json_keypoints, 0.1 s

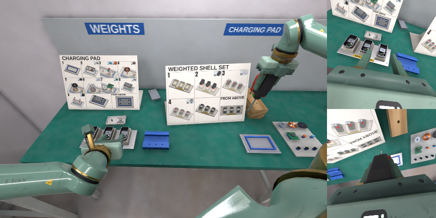R 354 -627 241, 1 1 -100, -53 -84 -2, 42. L 490 -14 136, 77 -35 -53, -42 -91 0, 54. Base. Head -29 44. Camera 138 -40 577, 63 -34 -70, -48 -88 0
{"right": {"points": [353.3, -628.4, 360.7, 370.8, -600.7, 241.1, 337.7, -653.0, 240.2]}, "left": {"points": [397.1, 28.6, 199.6, 474.1, -47.4, 135.8, 505.0, 20.1, 135.9]}, "base": [0.0, 0.0, 0.000], "head": [-0.498, 0.776]}

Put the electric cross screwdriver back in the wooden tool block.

{"right": {"points": [353.3, -627.9, 361.8, 368.1, -604.5, 242.2, 340.5, -648.2, 241.4]}, "left": {"points": [397.2, 29.0, 199.5, 474.2, -47.0, 135.7, 505.1, 20.5, 135.8]}, "base": [-17.2, -31.4, 0.014], "head": [-0.497, 0.776]}
